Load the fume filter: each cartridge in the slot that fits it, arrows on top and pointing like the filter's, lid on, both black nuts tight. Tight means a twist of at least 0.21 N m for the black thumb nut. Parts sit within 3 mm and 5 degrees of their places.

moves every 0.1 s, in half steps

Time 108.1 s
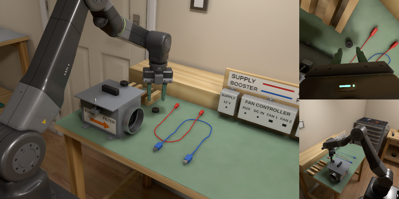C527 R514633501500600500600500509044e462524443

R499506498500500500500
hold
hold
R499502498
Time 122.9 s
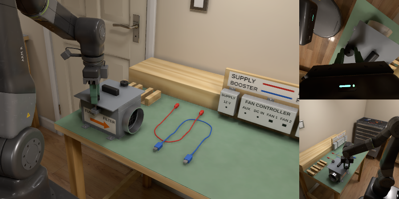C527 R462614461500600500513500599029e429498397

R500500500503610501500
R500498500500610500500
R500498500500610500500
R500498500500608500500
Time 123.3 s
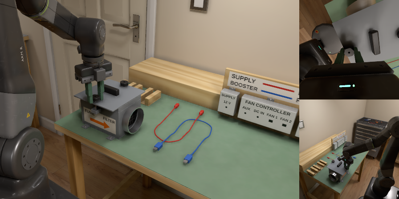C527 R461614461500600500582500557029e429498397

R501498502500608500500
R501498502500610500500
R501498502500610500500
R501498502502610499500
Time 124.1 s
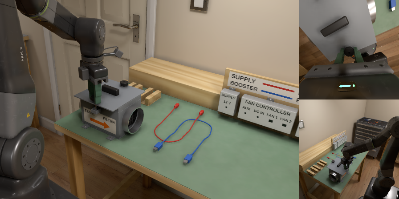C527 R461614461500600500549500413029e429498397

R501498502500610500500
R503498501500610500500
R503498501500608500500
R503498501500608500500
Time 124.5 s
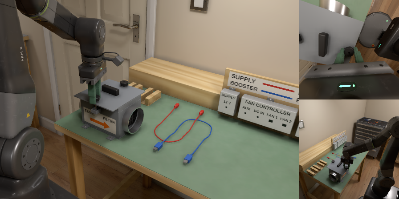C527 R461614461500600500468500405029e429498397

R503498501500610500500
R503498501500610500500
R502498499500608500500
R502498499500606500500
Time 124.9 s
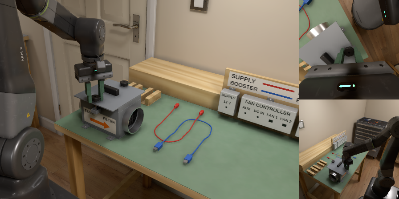C527 R461614462500600500409500459029e429498397

R502498499500592500500
R502498499500570500500
R502498499500538500500
R500498500500512500500
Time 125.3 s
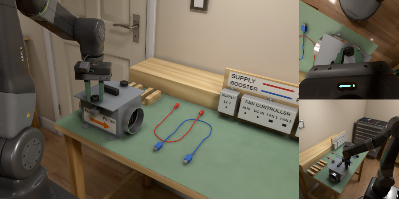C527 R461614462500600500400500502029e429498397

hold
hold
R502498499500500500510
hold
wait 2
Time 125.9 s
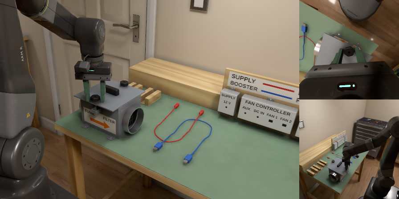C527 R462614462500600500400500502039e429498397

hold
hold
R499500498500496500500
R499500498500472500500
R500498500500444500500
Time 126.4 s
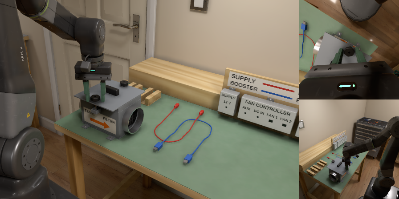C527 R462614461500600500400500493039e429498397

R500498500500418500500
R500500500500400500500
R499500498500392500500
R499500498500392500500
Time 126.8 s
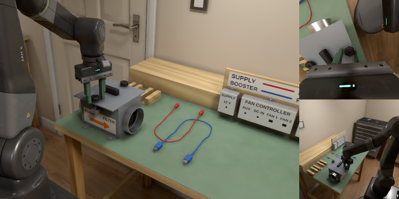C527 R461614462500600500429500429039e429498396

R500500500500392500500
R500500500500390500500
R502498499500390500500
R501498497500392500500
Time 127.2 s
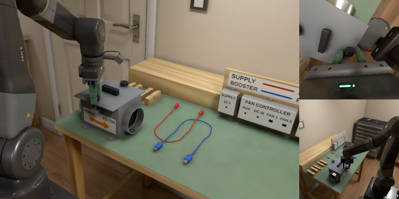C527 R462614462500600501505501400039e429498396

R499500498500392500500
R500500500499392498500
R500500500499390498500
R500500500500390500500
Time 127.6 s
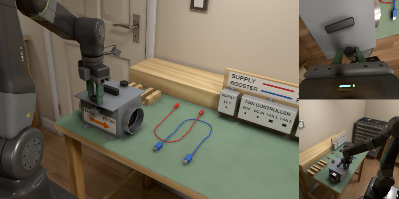C527 R461614462500600500577500436039e429498396

R499500498500392500500
R499498498500392500500
R500498500500390500500
R502500499500390500500
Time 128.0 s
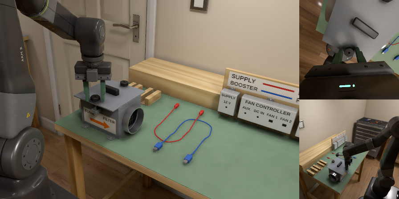C527 R461614462500600501599500514039e429498396

R502500499499392498500
R499500498499392498500
R499500498500392500500
R500500500500390500500
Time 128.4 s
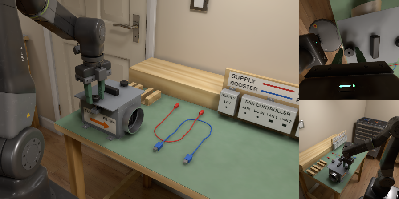C527 R461614461500600500556500583039e429498397

R500498500500390500500
R500498500500392500500
R501500497500392500500
R501500497500394500500
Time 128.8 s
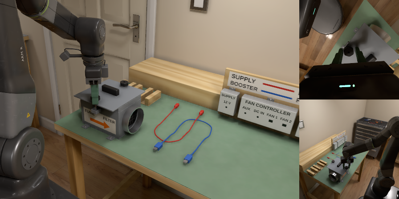C527 R461614462500600500476500597039e429498397

R500500500500410500500
R500498500500430500500
R500498500500460500500
hold
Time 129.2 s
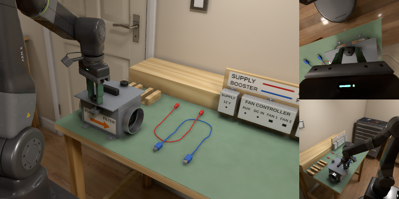C527 R461614462500600500431500572039e429498397

hold
R499500498500500500461
hold
hold
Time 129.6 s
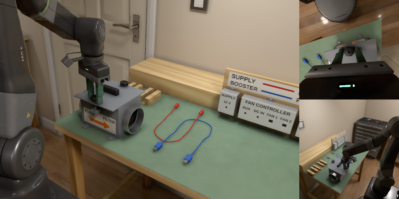C527 R461614461500600500430500571030e429498397

R500500500
R500500500500506500500
R500500500500528500500
R500500500502556499500
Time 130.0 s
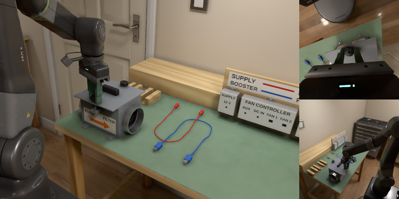C527 R461614461500600500437500578029e429498397

R500500500502582499500
R500500500501600502500
R500500500501608502500
R500500500500608500500
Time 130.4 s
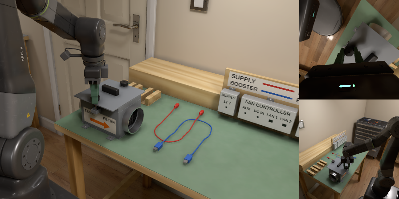C527 R461614461500600500503500600029e429498397

R500500500500608500500
R500500500500608500500
R500500500500608500500
R500500500500610500500
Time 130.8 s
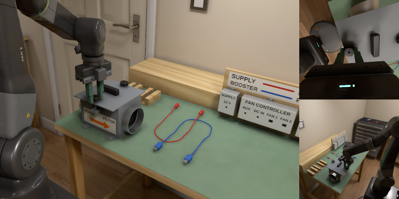C527 R461614461500600500576500565029e429498397

R501500502500610500500
R501500502500608500500
R501500502500608500500
R501500502500610500500
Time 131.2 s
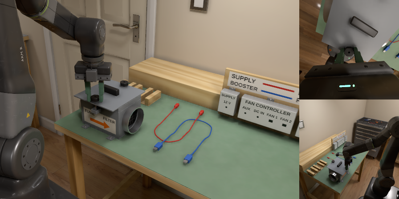C527 R461614461500600500599500488029e429498397

R501500502500610500500
R501500502500608500500
R501498502500608500500
R501498502500608500500
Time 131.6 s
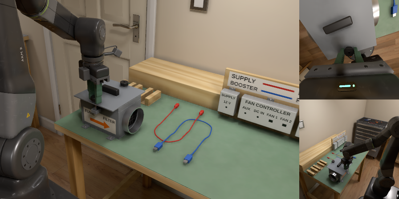C527 R461614461500600500558500419029e429498397

R501498502500608500500
R501498502500610500500
R503498501500610500500
R503498501500608500500
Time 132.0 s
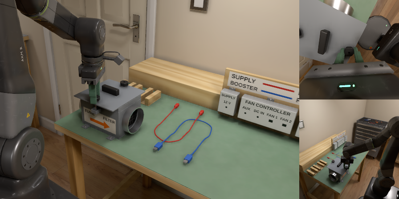C527 R461614461500600500479500402029e429498396

R503498501500608500500
R502498499500608500500
R502498499500610500500
R502498499500606500500
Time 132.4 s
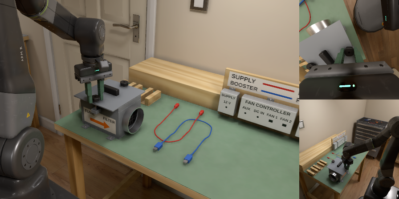C527 R461614461500600500413500450029e429498396

R500498500500590500500
R500498500500570500500
R500498500500538500500
R500498500500512500500
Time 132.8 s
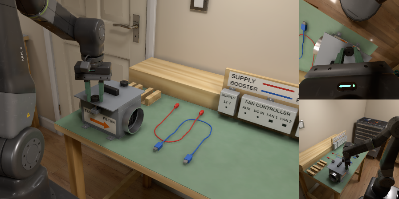C527 R461614461501600500400501499029e429498396

hold
hold
R500498500501500502510
hold
hold
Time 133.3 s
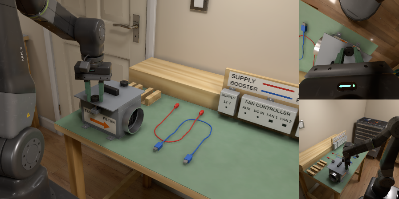C527 R461614461500600500400500500029e429498396

hold
hold
hold
R501500497500484500500
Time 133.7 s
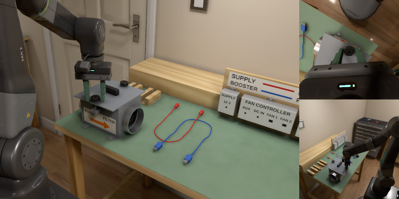C527 R461614462500600501400500500039e429498396

R501500497500458500500
R500500500500432500500
R500500500500408500500
R500500500500394500500
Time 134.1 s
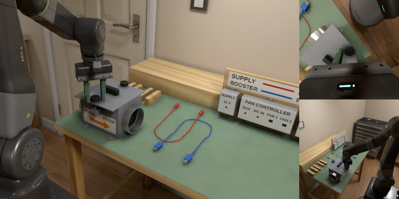C527 R461614462500600500412500453039e429498397

R499500498500392500500
R499498498500392500500
R502498499500390500500
R502500499500390500500
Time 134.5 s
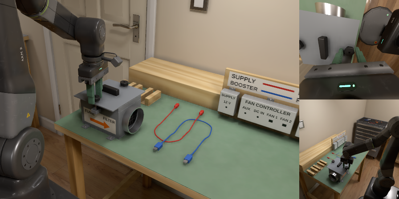C527 R461614462500600500475500403039e429498396

R499500498499392498500
R499500498499392498500
R500500500500392500500
R500500500500392500500
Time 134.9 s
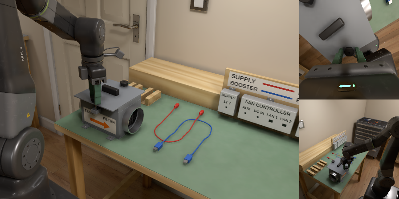C527 R461614462500600500555500416039e429498397

R500498500500390500500
R499498498500390500500
R502500499500392500500
R502500499500392500500
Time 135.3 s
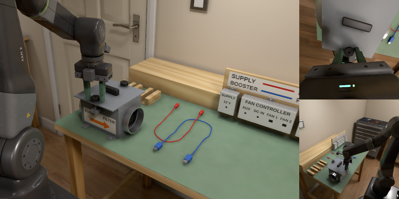C527 R461614462500600500599500484039e429498397

R500500500500390500500
R499500498500390500500
R499500498500392500500
R500498500500392500500
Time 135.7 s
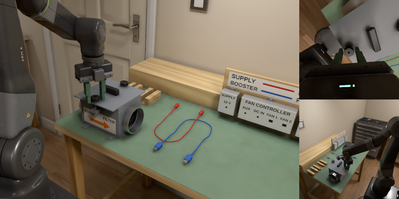C527 R461614461500600500578500563039e429498397

R500498500500390500500
R501500497502390499500
R501500497502392499500
R500498500500392500500
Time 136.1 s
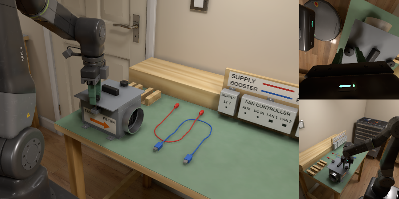C527 R461614461500600500506500600039e429498396

R500498500499392498500
R500500500500400500500
R499500498500418500500
R500500500500446500500
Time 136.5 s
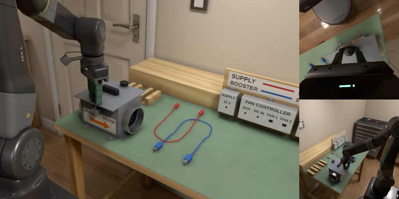C527 R461614462500600500437500578039e429498397

R500500500500476500500
hold
hold
R501498497500502500461
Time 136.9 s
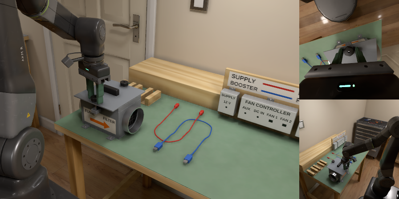C527 R461614462500600500429500571039e429498397

hold
R499500498
hold
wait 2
R500500500500514500500
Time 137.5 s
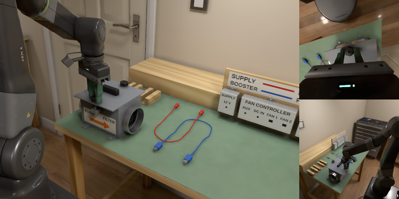C527 R462614462500600500430500571029e429498397

R500500500500540500500
R500500500500570500500
R500500500500592500500
R500500500500604500500
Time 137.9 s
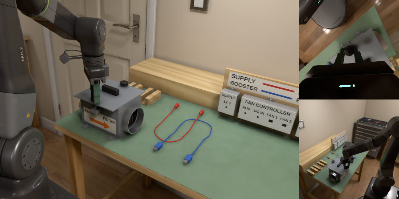C527 R462614461500600500471500596029e429498397

R500500500500608500500
R498500501500610500500
R498500501500610500500
R498500501502608499500
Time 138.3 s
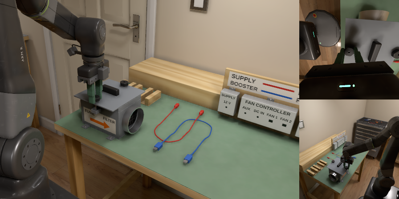C527 R462614461500600500551500586029e429498397

R498500501502608499500
R499500503500610500500
R499500503500610500500
R499500503502608499500
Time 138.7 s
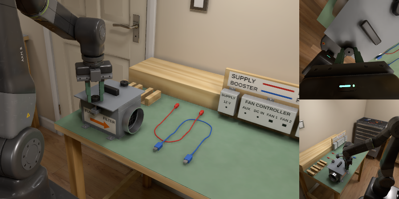C527 R461614461500600500598500520029e429498397

R501500502502608499500
R501500502500610500500
R501500502500610500500
R501500502500608500500
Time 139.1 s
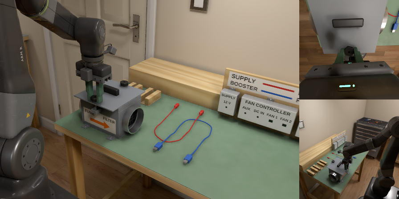C527 R461614461500600500581500441029e429498396

R501500502500608500500
R501500502500610500500
R503500501500610500500
R503500501500608500500
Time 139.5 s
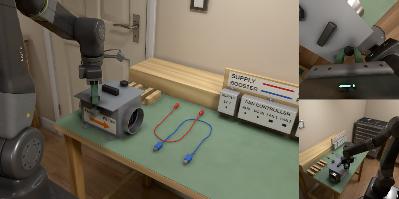C527 R461614461500600500510500401029e429498396

R503500501500608500500
R503500501500610500500
R503500501500610500500
R502500499500608500500
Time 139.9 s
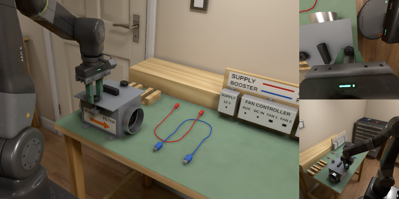C527 R461614462500600500433501425029e429498396

R502498499500608500500
R502498499500600500500
R502498499500582500500
R502498499500554500500
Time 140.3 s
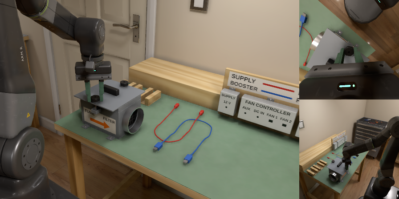C527 R461614462500600500401500489029e429498397

R502498499500524500500
hold
hold
R502498499500500500510
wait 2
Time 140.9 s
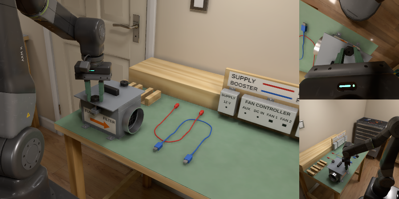C527 R461614462500600500400500500029e429498397

hold
hold
hold
R499500498500494500500
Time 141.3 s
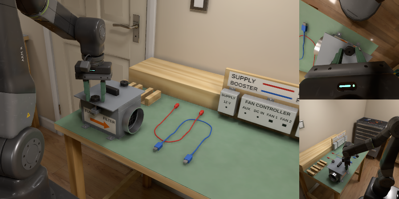C527 R462614462500600500400500500039e429498397

R499500498500472500500
R499500498500444500500
R500500500500418500500
R500500500500400500500
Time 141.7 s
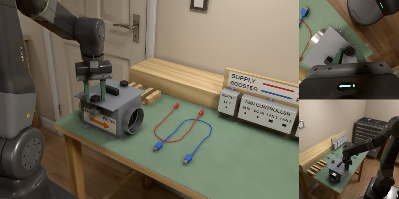C527 R461614461500600500408500462039e429498397

R500500500500394500500
R499500498500392500500
R499498498500390500500
R500498500500390500500
